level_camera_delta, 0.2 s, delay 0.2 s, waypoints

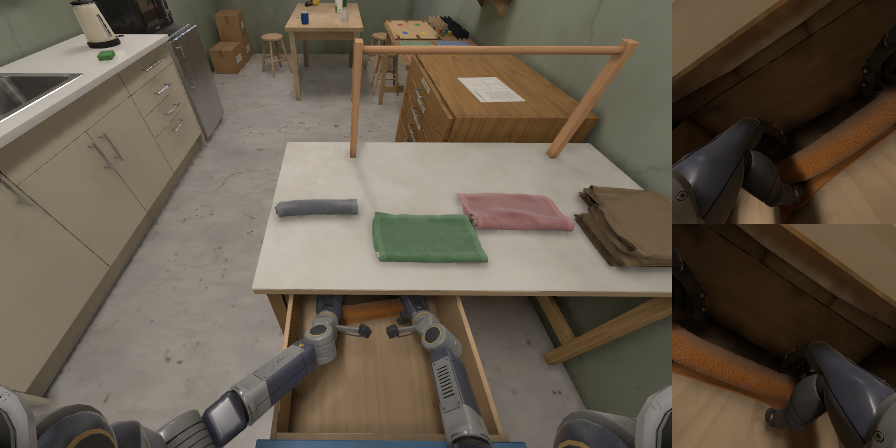R 196 801 365, -15 95 26, 0 -27 96, 65, tips 15 7 124, 21 86 125, 4 86 125, -13 87 122, -27 87 110. L 11 801 363, 16 95 25, 1 26 -97, 65, tips 15 -7 124, 21 -86 125, 4 -87 125, -12 -87 122, -28 -89 109. Base. Head 0 48. Camera 1415, 0 74 67, 100 0 0

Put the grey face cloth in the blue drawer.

R499498500502499500501t500500501i500500500m500500500r500500500l499504499 L500500500501500500499t500500500i500499500m500500500r500501500l500501501 B501500500 E504502
